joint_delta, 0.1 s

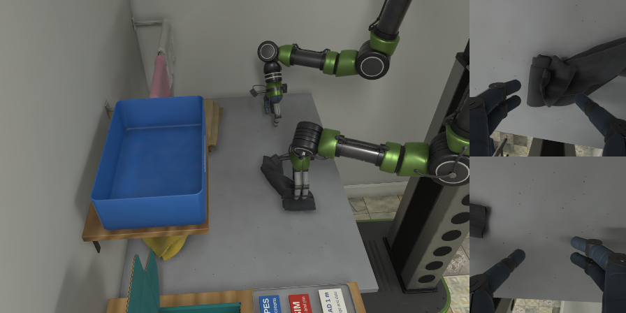R joints 22 2 90 36 -111 65, 433 -300 91, 0 0 -100, 17 -99 0, 60, tips 0 -39 145, 12 38 147, -12 37 146. L joints -24 -6 97 31 -78 110, 394 40 78, 0 12 -99, 0 -99 -12, 71, tips 0 44 146, 12 -43 147, -12 -43 147. Torso joints 717. Base. Camera 599 876 1001, -1 -73 -68, -100 4 -3

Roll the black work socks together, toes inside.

R500500500500500500501t500500500i500500499m500500500 L547485507572500442505t500502500i500497500m500498500
